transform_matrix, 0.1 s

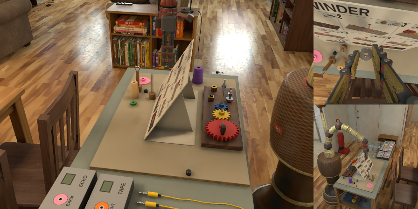R 635 -192 265, 1 0 -100, 18 98 0, 30. Base. Camera 886 885 751, -16 -83 -53, -98 19 0
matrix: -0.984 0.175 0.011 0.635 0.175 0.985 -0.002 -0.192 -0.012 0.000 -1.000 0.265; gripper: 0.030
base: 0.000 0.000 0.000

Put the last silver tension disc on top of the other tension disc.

matrix: -0.983 0.181 -0.002 0.584 0.181 0.983 0.001 -0.191 0.002 0.001 -1.000 0.305; gripper: 0.024
